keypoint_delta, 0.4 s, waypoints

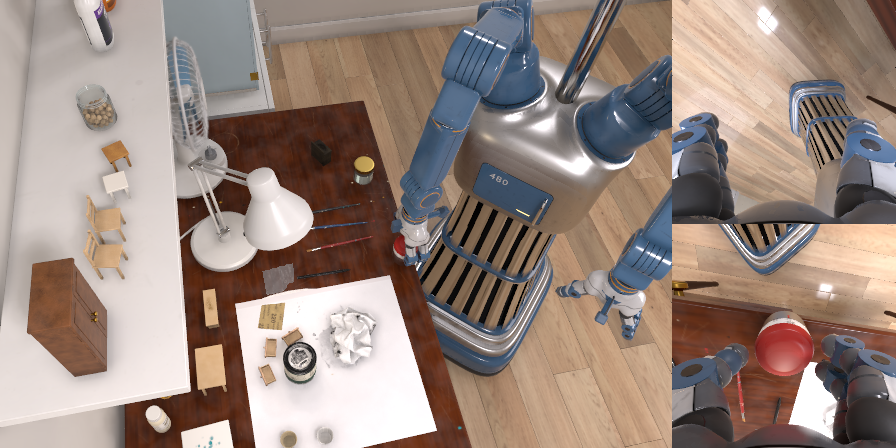R 208 1221 746, 0 100 0, 30 0 -95, 66, tips 0 -45 116, 15 43 117, -15 43 117. L 559 1081 509, 0 100 0, -83 0 55, 115, tips 0 72 116, 15 -71 117, -15 -71 117. Camera 1292, 2 84 54, 100 -3 0

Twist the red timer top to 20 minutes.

R500439500497500509502500493t500495500i500505500m500505500 L500500500
